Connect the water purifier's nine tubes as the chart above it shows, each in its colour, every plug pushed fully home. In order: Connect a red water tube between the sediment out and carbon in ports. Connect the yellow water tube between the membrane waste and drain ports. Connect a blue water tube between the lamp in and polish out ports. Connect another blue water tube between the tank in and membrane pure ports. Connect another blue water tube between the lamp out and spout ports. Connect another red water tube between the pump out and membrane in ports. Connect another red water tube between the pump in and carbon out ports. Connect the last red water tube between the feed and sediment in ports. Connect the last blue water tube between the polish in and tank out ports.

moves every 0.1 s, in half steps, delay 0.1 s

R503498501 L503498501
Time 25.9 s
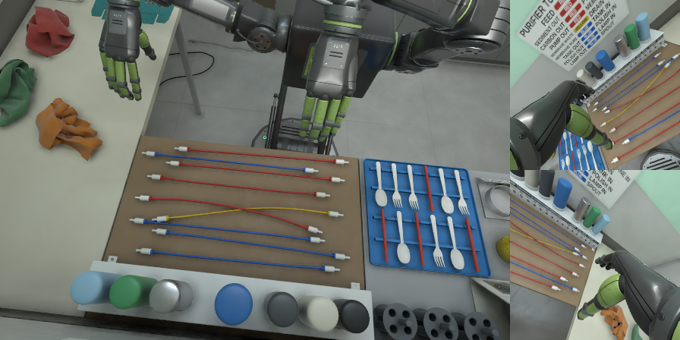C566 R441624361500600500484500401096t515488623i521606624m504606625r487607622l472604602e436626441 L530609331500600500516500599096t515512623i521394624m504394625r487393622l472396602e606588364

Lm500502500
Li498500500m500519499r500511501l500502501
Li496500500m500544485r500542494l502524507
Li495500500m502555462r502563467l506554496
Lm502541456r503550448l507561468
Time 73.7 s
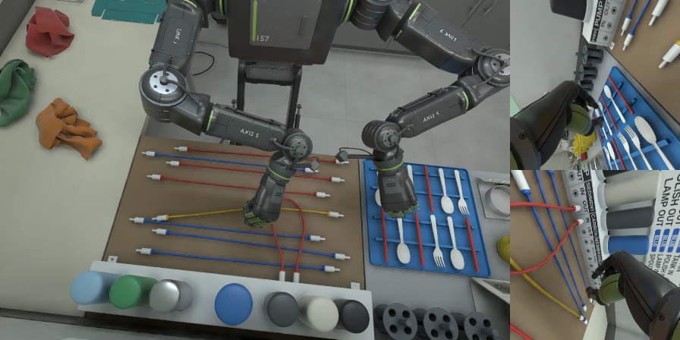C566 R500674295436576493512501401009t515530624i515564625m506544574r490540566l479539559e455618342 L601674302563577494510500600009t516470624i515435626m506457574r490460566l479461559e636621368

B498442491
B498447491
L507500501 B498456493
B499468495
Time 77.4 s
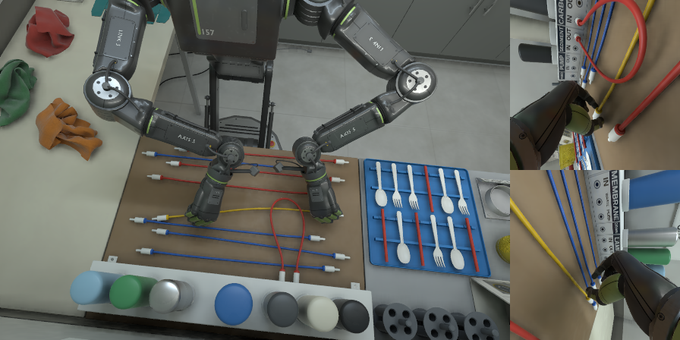C566 R463692298436577494509500400009t515530624i515564625m506544574r490540566l479539559e423628349 L563699304564577492512500599009t515470624i515435626m506457574r490460566l479461559e597631367

Lt500496500
L499502503t501494500i501506500
Lt500494500i501508500
L500502504502502499500t500497500
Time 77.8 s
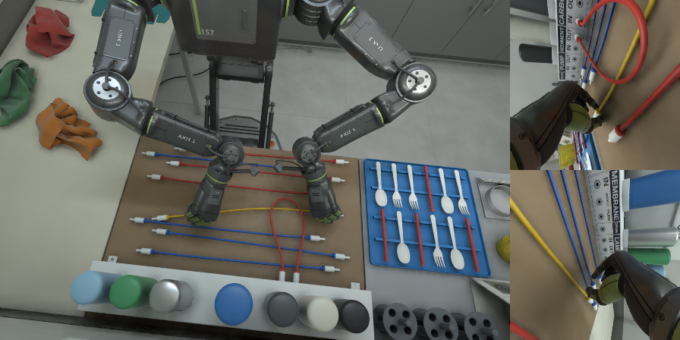C566 R463692298436577494509500400009t515530624i515564625m506544574r490540566l479539559e423629349 L563699303564577491512501599005t515467625i515439626m506457574r490460566l479461559e597631367

Lt501490496i502513495m500500499r500500499
Lt503478491i505524489m501500497r500500497l500500498
Lt504469485i506532483
Lt504470486i506530484m500500497r500500497l501500497
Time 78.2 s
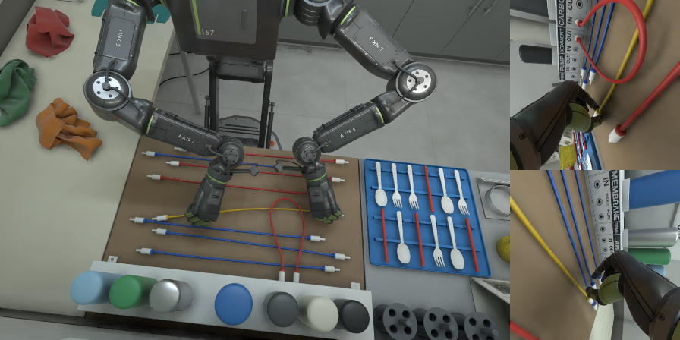C566 R463692298436577494509500400009t515530624i515564625m506544574r490540566l479539559e423629349 L563699303564576491513500599002t515465624i516441626m506457573r490460565l479461559e597631367

Lt504470486i506531484m500500497r500500497
Lm500500497l501499498
Lm500500497r500500497l500500498
hold
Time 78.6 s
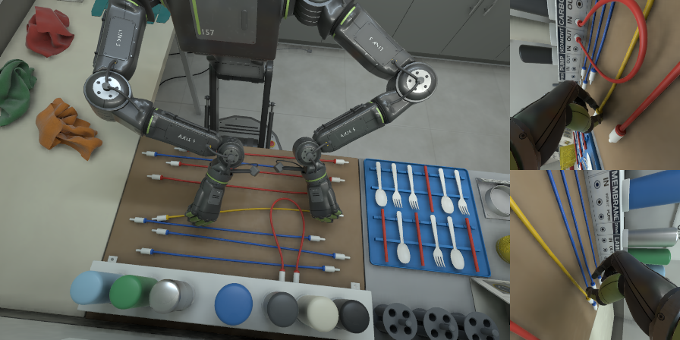C566 R463692298436577494509500400009t515530624i515564625m506544574r490540566l479539559e423629349 L563699303564576491513501599000t515464624i516441626m506456570r490460561l479461556e597631367

Lm500500497r500499497l500500498
hold
Lm500500497l500499498
Lm500500497r499499498
hold
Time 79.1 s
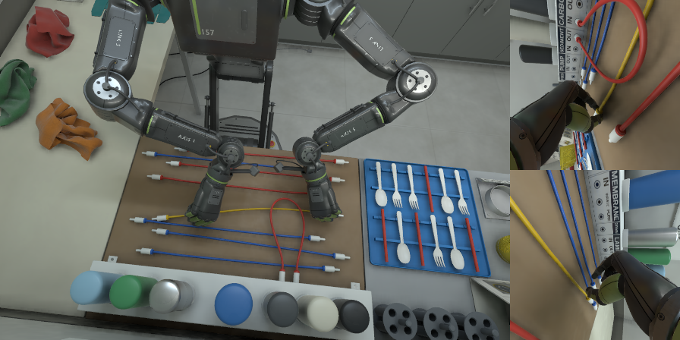C566 R463692298436577494509500400009t515530624i515564625m506544574r490540566l479539559e423629349 L563699303564576491513501599000t515464624i516441626m507456565r490459558l479460552e597631367

hold
Lm500499499r500499499l502502502
Li505527488
hold
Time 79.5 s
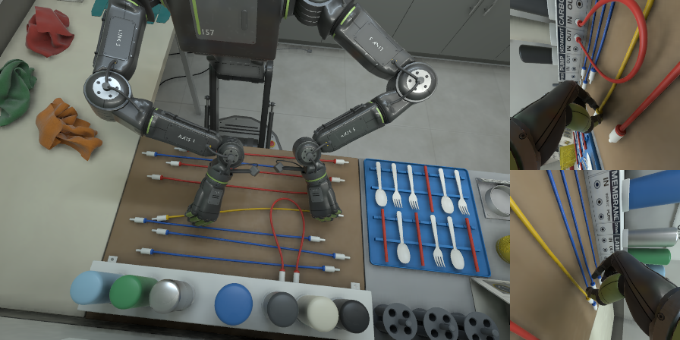C566 R463692298436577494509500400009t515530624i515564625m506544574r490540566l479539559e423629349 L563699303564576491513501599001t515464624i516441626m507456563r490458556l479461553e597631367

hold
Lt504471487
hold
hold
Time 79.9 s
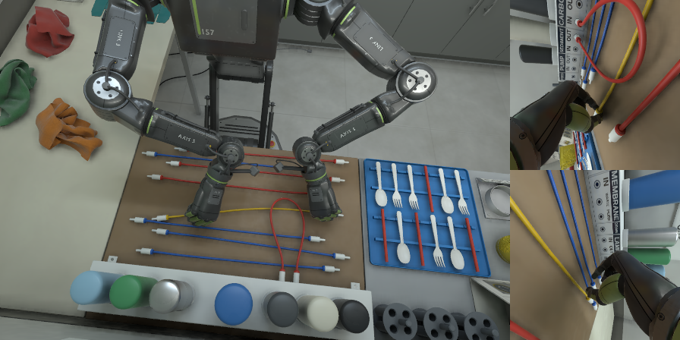C566 R463692298436577494509500400009t515530624i515564625m506544574r490540566l479539559e423629349 L563699303564576491513500599001t515464624i515441626m507455563r490458556l480462553e597631367

hold
hold
L505492506502494499500
L514480507502488499500
L532472507500484500500
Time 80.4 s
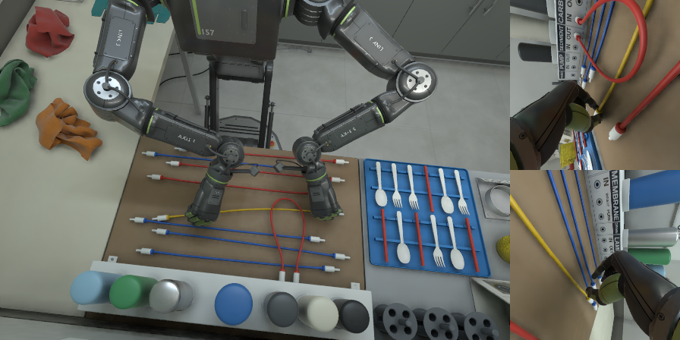C566 R463692298436577494509500400009t515530624i515564625m506544574r490540566l479539559e423629349 L564698304564576494511500599000t515463624i515440626m507455563r490458556l480462553e597631367

L546476514500480500500
L559482517500478500500
L563488517500482500500
L559492517499486498500
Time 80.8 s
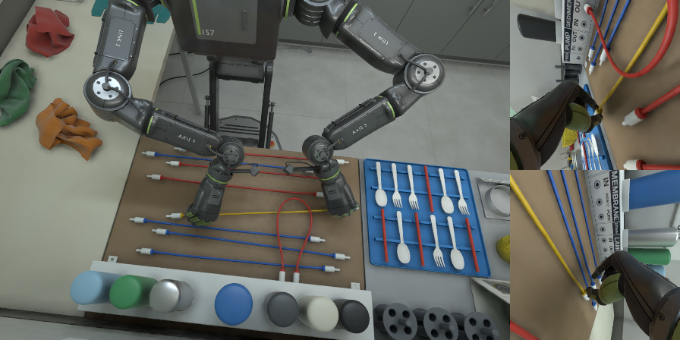C566 R463692298436577494509500400009t515530624i515564625m506544574r490540566l479539559e423628349 L575694307564577503496500600000t515463624i515440626m507455563r490458556l480462553e601629371

L549494515499492498500
L534496511500496500500
L521496508e510486511
L511496504e504492505
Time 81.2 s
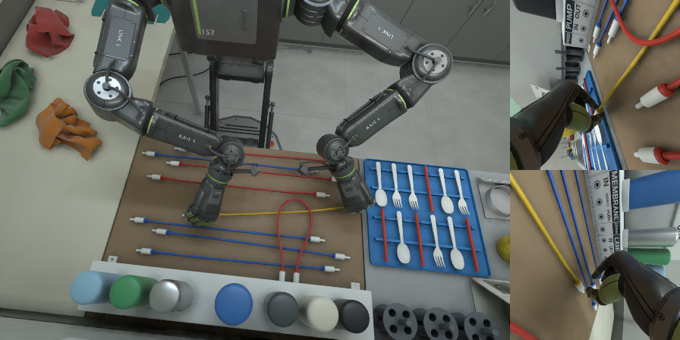C566 R463692298436577494509500400009t515530624i515564625m506544574r490540566l479539559e423628349 L585693309564576506490500600000t515463624i515440626m507455563r490458556l480462553e606627377

Le500498500
hold
hold
hold
R499506507500502500500
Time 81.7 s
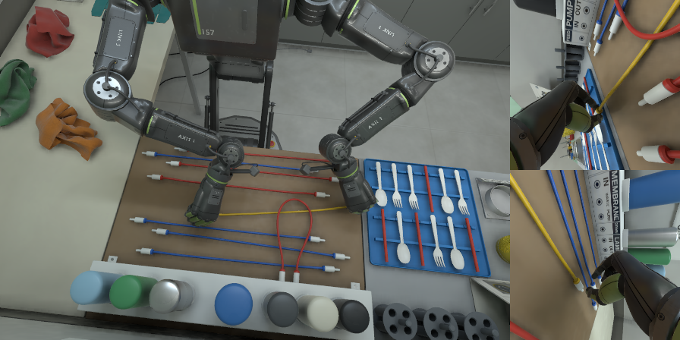C566 R463692298436577494509500400009t515530624i515564625m506544574r490540566l479539559e423628349 L586693310564576507490500600000t515463624i515440626m507455563r490458556l480462553e606626378

R498514510500506500500e515508499
R498516510500508500500e513506500
R497512508500506500500
R496516506
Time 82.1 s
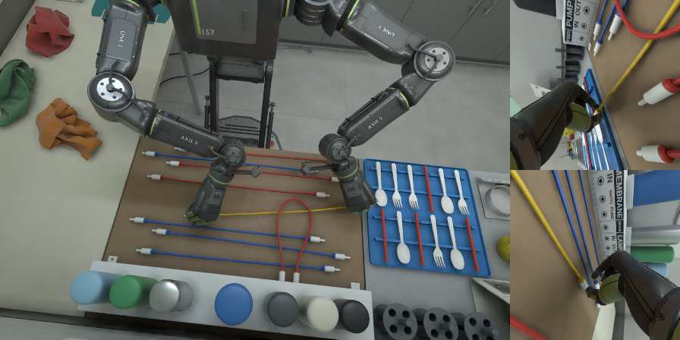C566 R463694300436577496506500400009t515530624i515564625m506544574r490540566l479539559e424630349 L586693310564576506490500600000t515463624i515440626m507455563r490458556l480462553e606626378

R497518504
R499518503
R499514503
hold
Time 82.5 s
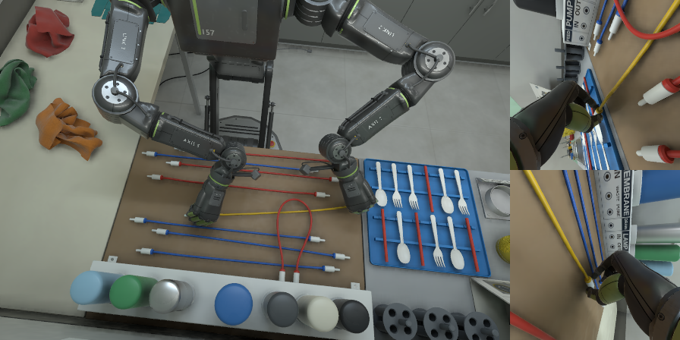C566 R463699300435576497505500400009t515530624i515564625m506544574r490540566l479539559e425632349 L586693310564576507490500600000t515463624i515440626m507455563r490458556l480462553e606626378

hold
hold
R499502503t500505500i500495500
hold
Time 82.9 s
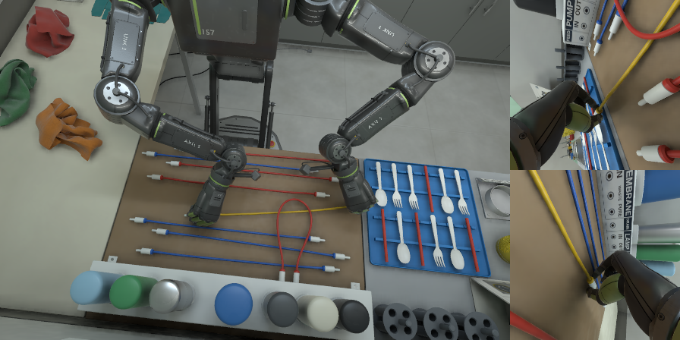C566 R463699300435576497505500400009t515530624i515564625m506544574r490540566l479539559e425633349 L586693310564576506490500600000t515463624i515440626m507455563r490458556l480462553e606626378

Rt501505500i501495500
R497504504t501505500i501493500
Rt500505500i501492500
Rt501505499i501492498
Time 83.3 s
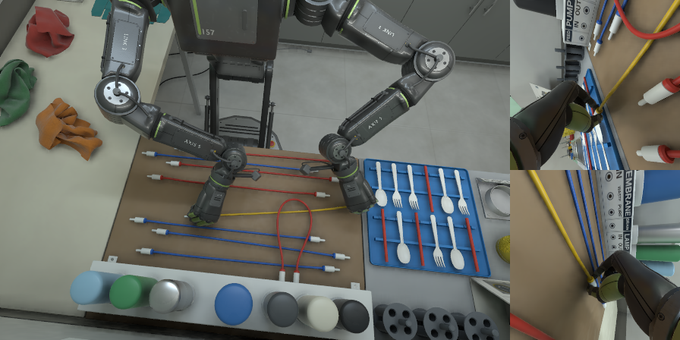C566 R463699300435576497505500400004t515534625i515563626m506544574r490540566l479539559e426633349 L586693310564576506490500600000t515463624i515440626m507455563r490458556l480462553e606626378

Rt502516493i503481492m500500498r500500498l500500499
Rt504527488i506471486m500500497r500500497l501500497
Rt504530486i506468484m500500497
Ri507468484m500500497r500500497l501501497
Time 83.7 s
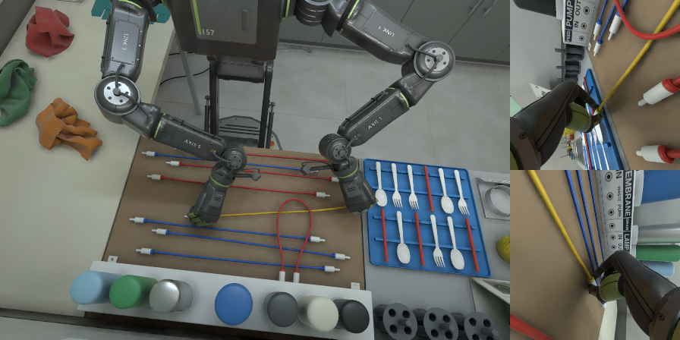C566 R463699300435576496505499400000t515537624i515560626m506544573r491540564l479539558e426633349 L586693310564576507490500600000t515463624i515440626m507455563r490458556l480462553e606626377

Rm500500497r500500497
Rm500500497l500500498
Rm500500497r499500497l500500498
Ri505473488l501498500
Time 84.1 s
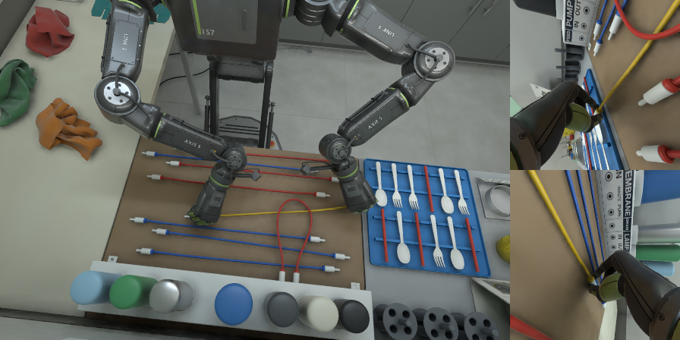C566 R463699300435576496505499400000t515537624i515560626m507544568r490540560l479540554e426633349 L586693310564576506490500600000t515463624i515440626m507455563r490458556l480462553e606626378

hold
hold
Rl501500500
Rt504528487
Ri504477491
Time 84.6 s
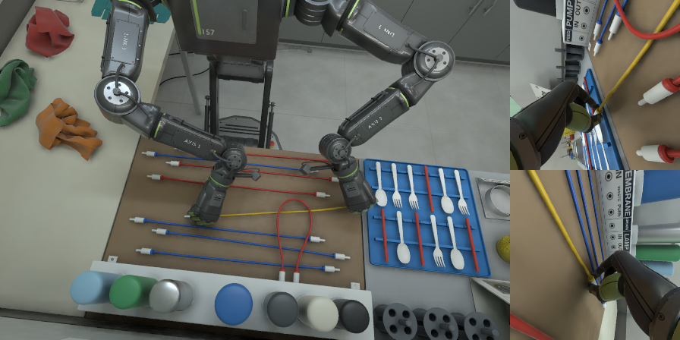C566 R463699300435576496505499400000t515538624i516561626m507544567r490540559l480538554e426633349 L586693310564576506490500600000t515463624i515440626m507455563r490458556l480462553e606626378

hold
hold
hold
R499506503504500498500
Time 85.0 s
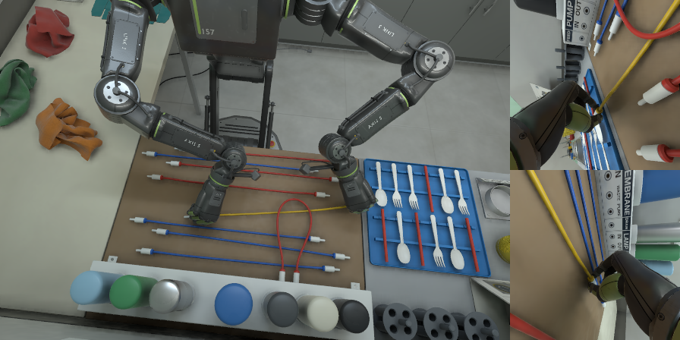C566 R462699300435576496504499400000t514539623i517562627m507544567r490540559l480538554e425633349 L586693310564576506490500600000t515463624i515440626m507455563r490458556l480462553e606626377

hold
hold
R501486511 L500476509
R500466524 L499456522
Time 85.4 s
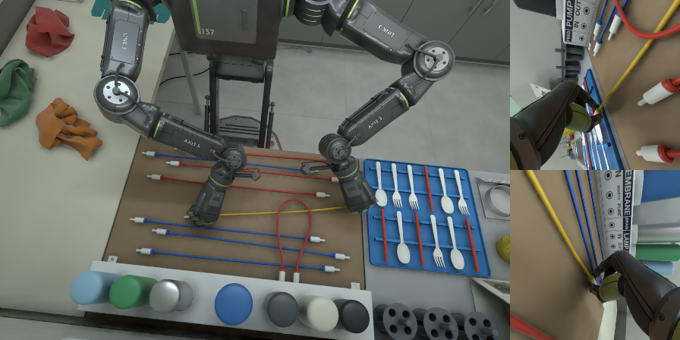C566 R462699300435576497504500400000t514539623i517562627m507544567r490540559l480538554e425633349 L586693310564576506490500600000t515463624i515440626m507455563r490458556l480462553e606626377

R502462556 L502460556
R504470589e487492500 L507470590
R507462594500496500500e488486499 L505464595500506500500
R508450578500490500500e488476497 L499452578500514500500
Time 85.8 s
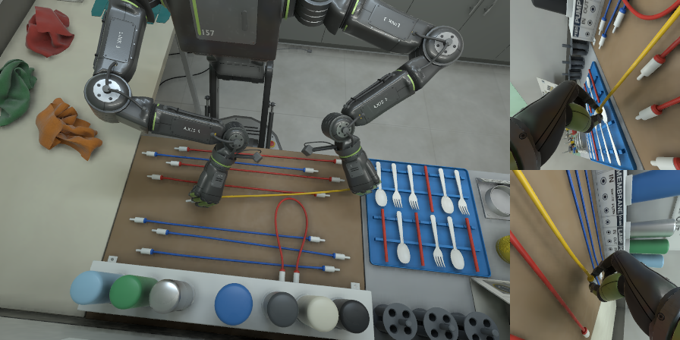C566 R464692314436577497505500400000t513541623i519563627m507544567r490540559l480538554e422630349 L587685323564577506491500600000t515463624i515440626m507455563r490458556l480462553e611622386

R505446544500476500500 L493450532500530500500
R503448507502464499500 L485454487500544500500
R499448485503458501500 L478456466502550499500
R499450478501458502500 L470456465501552502500
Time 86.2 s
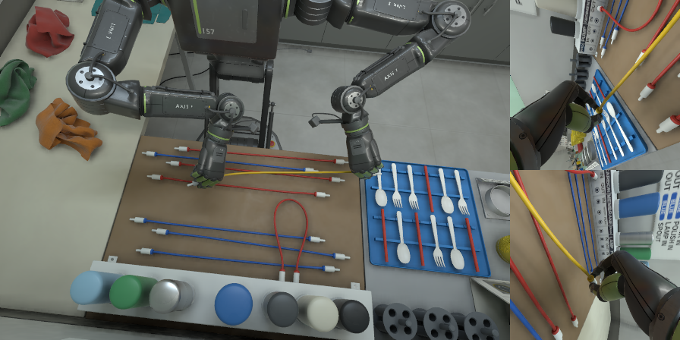C566 R466682321438577486522500403000t512541623i519563627m507544567r490540559l480538554e417623349 L586676328564577492512500599000t515463624i515440626m507455563r490458556l480462554e616617401

R502446475500458500500 L459454469501552502500
R504442471501456497500 L449452471501552502500
R504440467501456497500e453450518 L439454460499552503500
R505442463500458500500 L430454449499552503500
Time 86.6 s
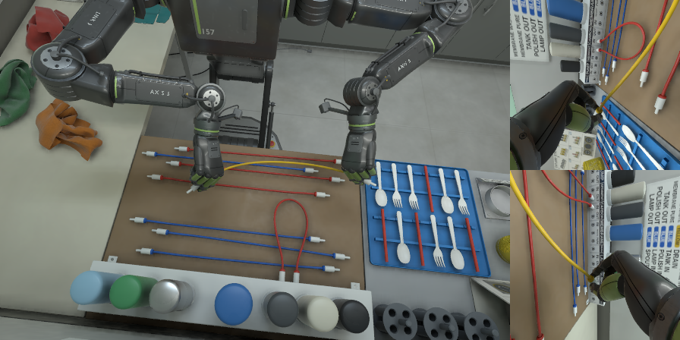C566 R467669313447577465556501417000t511541622i519563627m507544567r490540559l480538554e406613351 L576666318554577467553499585000t515463624i515440626m507455563r490458556l480462554e617615406

R510448460500458500500 L416458444500550500500
R513454461501460497500 L406460445500550500500
R513460463501462497500 L398466448499548503500e477496422
R516466464502462499500 L395470454499546503500e472492421
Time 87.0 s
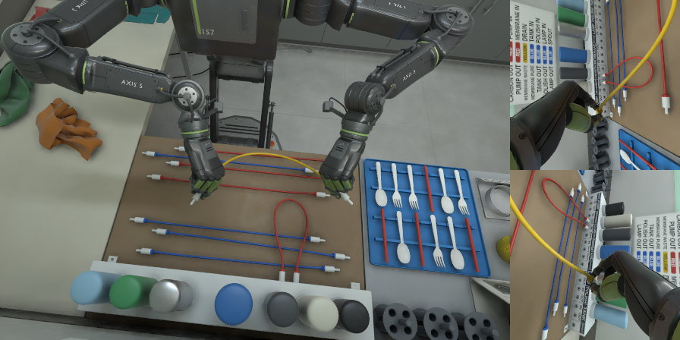C566 R470659303461578451579501438000t511541622i519563627m507544567r490540559l480538554e397605355 L556657305538578450581499559000t515463624i515440626m507455563r490458556l480462554e615616394

R519472465500462500500 L392476458500546500500e464494418
R517480466499462498500e495494504 L392482458500544500500e455494417
R517490466501460497500e495492504 L393488455499546503500e451494419
R516498464502458499500e502498499 L396496454499550503500
